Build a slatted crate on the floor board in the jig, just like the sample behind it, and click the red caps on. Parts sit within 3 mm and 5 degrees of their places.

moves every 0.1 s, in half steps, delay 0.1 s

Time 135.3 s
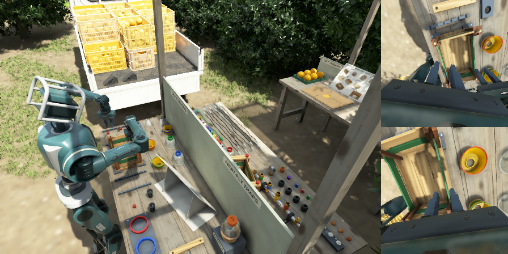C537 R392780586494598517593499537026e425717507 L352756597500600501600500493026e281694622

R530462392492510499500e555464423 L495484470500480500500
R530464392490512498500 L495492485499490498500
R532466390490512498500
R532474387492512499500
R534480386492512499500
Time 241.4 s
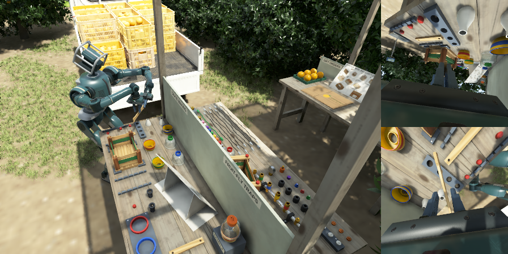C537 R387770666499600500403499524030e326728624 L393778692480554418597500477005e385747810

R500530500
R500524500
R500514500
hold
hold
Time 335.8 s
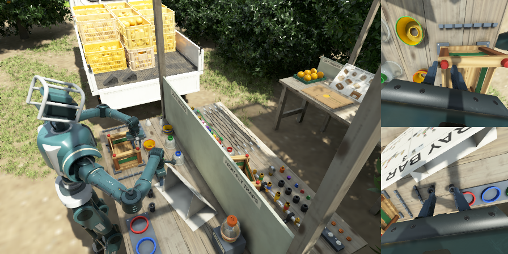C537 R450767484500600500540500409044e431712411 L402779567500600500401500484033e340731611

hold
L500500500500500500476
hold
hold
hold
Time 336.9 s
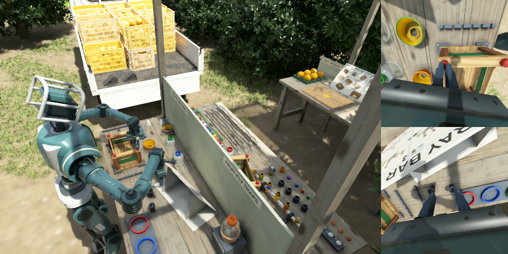C537 R450767484500600500540500409044e431712411 L402779567499600499401499484007e341731610

hold
hold
L500514500
L500522500
L497528500
L497532500
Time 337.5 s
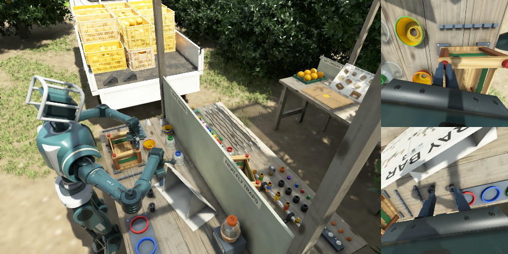C537 R450767483501600500540500409044e431712411 L402780567500600500401500484007e340731610

L497534500
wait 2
L498516501
L495498504500500503540
L485480516498500501540
L467462532499500498540
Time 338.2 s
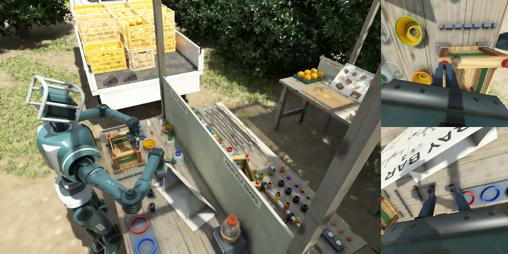C537 R450768483500600500540500409044e431712410 L402780567499600500401499484008e340731610

L445464556502500499538
L428478573
L420488585
L416490586e388474539
L416488586
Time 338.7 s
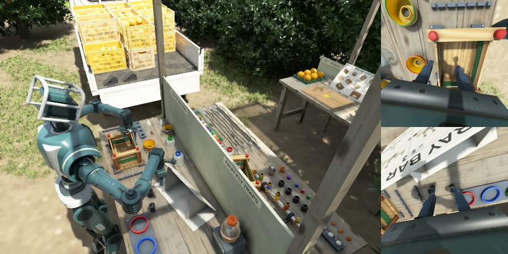C537 R450767484500600500540500409044e431712410 L387773583500600500401500484058e322727620

L417486585
L417488585
L419488584
L425490576
L437490562
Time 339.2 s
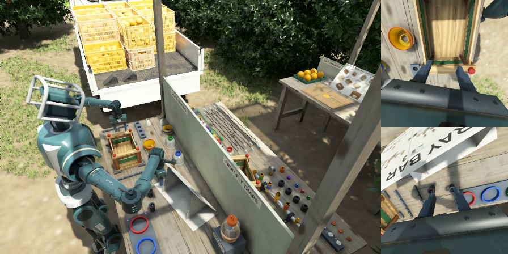C537 R450767484500600500540500409044e431711410 L365770605500600500401500484060e292719624

L456494546
L471496531
L486498515
hold
hold
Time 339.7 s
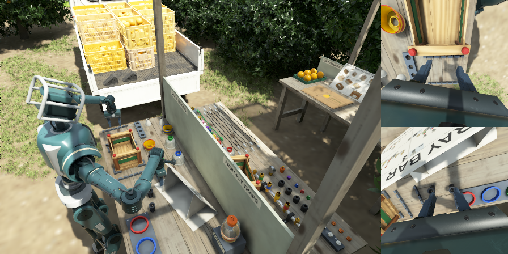C537 R450767484500600500540500408044e431711410 L354768616500600500401500484060e279715622

hold
hold
hold
hold
hold
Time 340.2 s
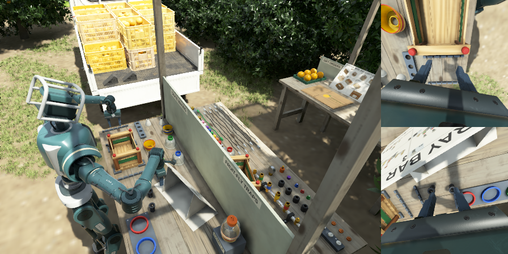C537 R450767484500600500540500409044e431711411 L354768616500600500401500484060e279715622

hold
hold
hold
hold
hold
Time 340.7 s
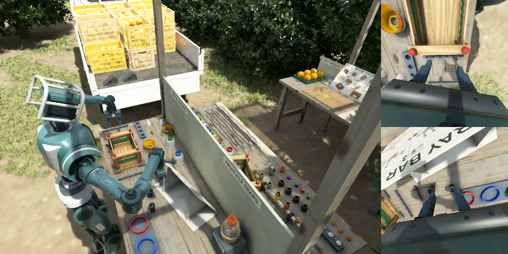C537 R450767484500600500540500409044e431711411 L354768616500600500401500484060e279715622

done
